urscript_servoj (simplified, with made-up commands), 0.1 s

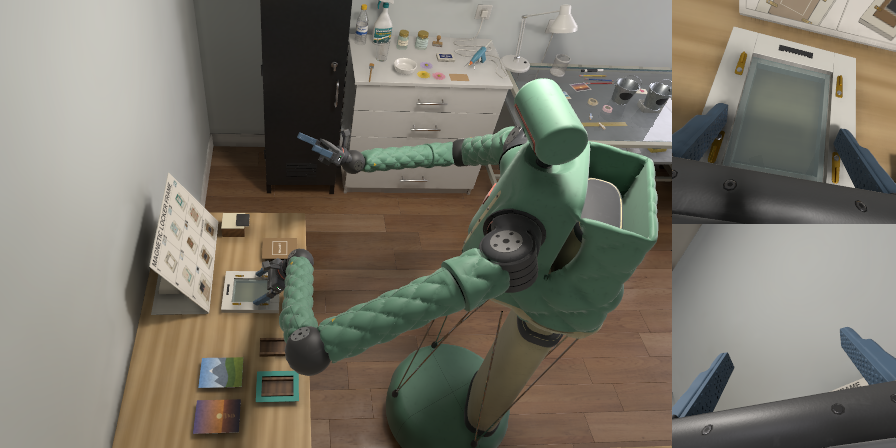R joints 23 43 -38 115 -112 -24 -3, 774 -162 410, 67 48 57, 71 -65 -28, 110. L joints 68 41 -106 103 19 -73 -72, 796 216 36, 64 25 -73, 37 -93 1, 110. Torso joints 831. Camera 264 1205 1609, 18 -65 -74, -94 -34 7
right: servoj([0.4073, 0.7458, -0.6643, 2.0021, -1.9628, -0.4216, -0.0490])
right: rq_move(0)
left: servoj([1.1922, 0.7234, -1.8445, 1.8006, 0.3332, -1.2725, -1.2489])
left: rq_move(0)
set_torso([0.831])

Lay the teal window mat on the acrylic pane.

right: servoj([0.3821, 0.7411, -0.6445, 2.0128, -1.9409, -0.4135, -0.0700])
left: servoj([1.2027, 0.7305, -1.8398, 1.8160, 0.3436, -1.2818, -1.2567])
